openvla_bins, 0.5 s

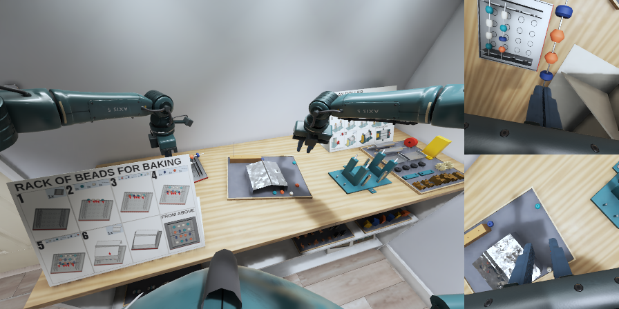R 273 -22 634, 9 54 84, 96 19 -23, 24. L -220 24 587, -9 78 62, 46 58 -67, 1. Base. Camera 571, 0 -76 -65

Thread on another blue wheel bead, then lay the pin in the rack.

128 128 128 128 128 128 56 94 139 116 128 114 116 0 127 133 109
